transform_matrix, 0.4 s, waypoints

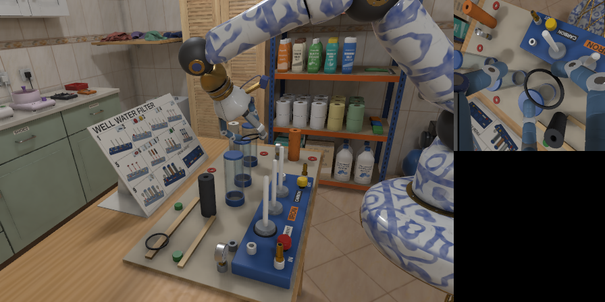R 514 3 1050, -28 -55 -79, 1 82 -57, 60, tips 0 -38 146, 33 19 147, -33 19 147. Base. Camera 304 675 1308, 35 -84 -41, -93 -37 -4
matrix: -0.960 0.007 -0.279 0.514 0.166 0.818 -0.551 0.003 0.224 -0.575 -0.787 1.050; gripper: 0.060; thumb: 0.000 -0.038 0.146; index: 0.033 0.019 0.147; middle: -0.033 0.019 0.147
base: 0.000 0.000 0.000

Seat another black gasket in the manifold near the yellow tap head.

matrix: -0.906 0.081 -0.416 0.451 0.316 0.783 -0.536 -0.046 0.282 -0.617 -0.735 1.045; gripper: 0.059; index: 0.032 0.019 0.147; middle: -0.033 0.018 0.147
